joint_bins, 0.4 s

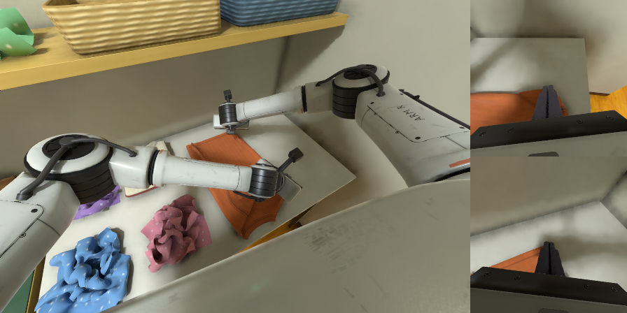R joints 85 26 -111 81 -135 65 97, 659 -202 824, 60 -24 -76, -38 -93 0, 2. L joints 80 -14 -110 90 -138 45 62, 342 -290 832, 27 -61 -74, -92 -40 0, 2. Torso joints 350. Base. Head -20 52. Camera 141 -26 1312, 58 -21 -79, -34 -94 0

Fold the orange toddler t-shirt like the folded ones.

132 125 131 133 131 136 129 4 134 141 132 150 126 136 132 3 128 128 128 128 128 128
